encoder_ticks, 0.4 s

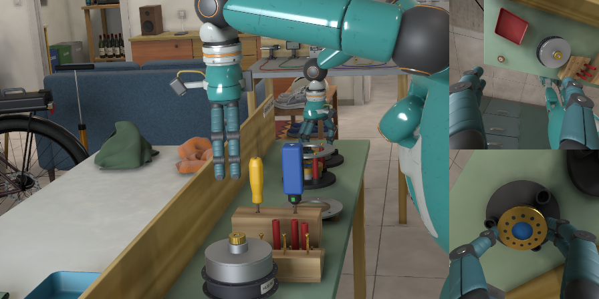R joints 45 105 -75 85 113 -54 -55, 298 -644 48, 0 -1 -100, 77 64 0, 70, tips 0 -48 145, 12 40 146, -12 40 146. L joints 106 83 -81 82 -73 100 -67, 477 404 329, -1 0 -100, 0 -100 0, 126, tips 0 75 145, 12 -74 147, -12 -74 147. Torso joints 481. Base. Camera 385 1495 637, 9 -96 -26, -100 -7 -7
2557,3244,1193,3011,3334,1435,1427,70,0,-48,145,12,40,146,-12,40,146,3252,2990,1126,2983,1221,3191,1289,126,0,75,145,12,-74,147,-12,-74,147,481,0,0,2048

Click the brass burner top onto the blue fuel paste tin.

2557,3253,1197,3020,3337,1429,1428,56,0,-12,138,12,12,141,-12,11,141,3254,2992,1127,2984,1221,3191,1289,126,0,75,145,12,-74,147,-12,-74,147,481,0,0,2048
